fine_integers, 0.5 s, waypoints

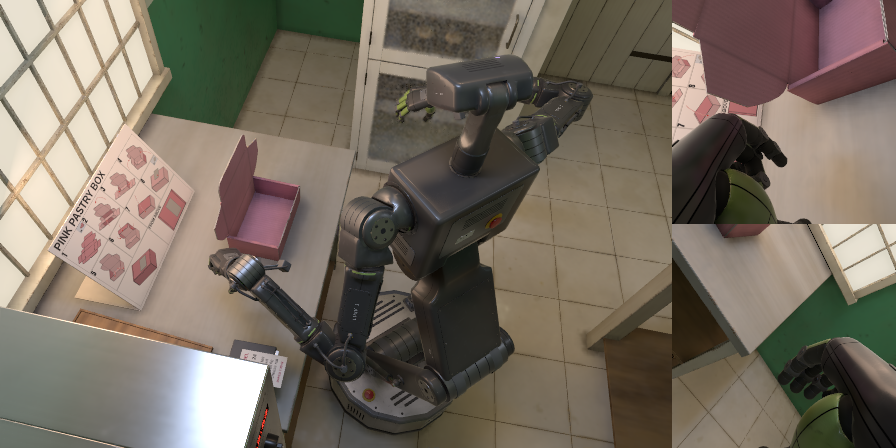R 421 -241 973, 24 -13 -96, 50 86 1, 60, tips 15 9 124, 21 84 125, 4 84 125, -13 85 122, -27 87 109. L 243 486 906, 7 27 -96, -98 22 -1, 34, tips 15 -12 124, 15 -80 125, 6 -44 75, -10 -40 66, -21 -39 60. Base. Camera -402 626 2075, 46 -33 -83, -53 -84 4
42119,-24098,97291,7500,27683,-909,6001,1505,925,12408,2121,8405,12506,407,8447,12505,-1265,8542,12195,-2739,8667,10925,24339,48591,90593,-18181,22633,2497,3443,1508,-1233,12444,1532,-8001,12518,610,-4350,7467,-1014,-4015,6570,-2103,-3909,5954,0,0,0

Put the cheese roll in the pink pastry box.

42127,-24094,97250,7505,27699,-906,6036,1518,892,12409,2118,8425,12506,402,8478,12489,-1268,8524,12194,-2754,8646,10901,18101,59362,89747,-24540,16788,3190,3308,1509,-1343,12444,1530,-7927,12511,613,-4350,7439,-1013,-4014,6662,-2136,-3908,5917,12,15,-5
